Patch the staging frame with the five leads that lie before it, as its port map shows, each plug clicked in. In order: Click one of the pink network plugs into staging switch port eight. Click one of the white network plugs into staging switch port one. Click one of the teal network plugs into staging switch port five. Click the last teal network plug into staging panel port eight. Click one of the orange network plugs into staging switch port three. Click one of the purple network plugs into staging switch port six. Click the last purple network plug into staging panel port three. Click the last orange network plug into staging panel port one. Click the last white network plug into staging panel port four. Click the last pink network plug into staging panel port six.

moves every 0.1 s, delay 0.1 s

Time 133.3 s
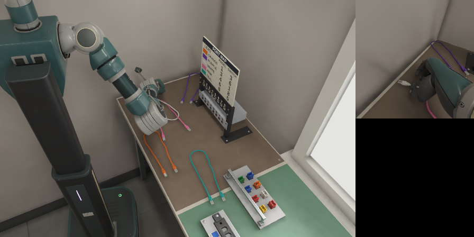C546 R466757549460584537567500574007t517531607i518563608m506543574r491540566l479539560e478691435

R497509501
R499505501
R499502500
R499501500
hold
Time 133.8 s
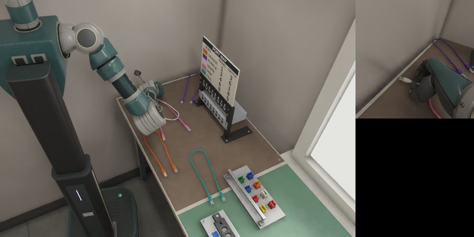C546 R465760549460584536567500574007t517531607i518563608m506543574r491540566l479539560e476693436

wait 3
R500500500500499500500
hold
R500501500500500500500
hold
hold
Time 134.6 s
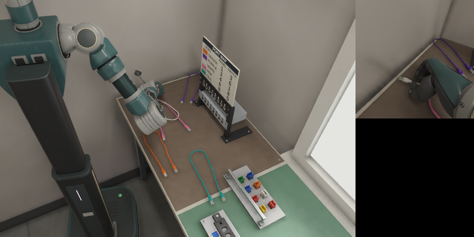C546 R465761549459584536567500574007t517531607i518563608m506543574r491540566l479539560e476692436

hold
R498500500
R496500502500499500500
R495501503e505499505
R495501503500498499500
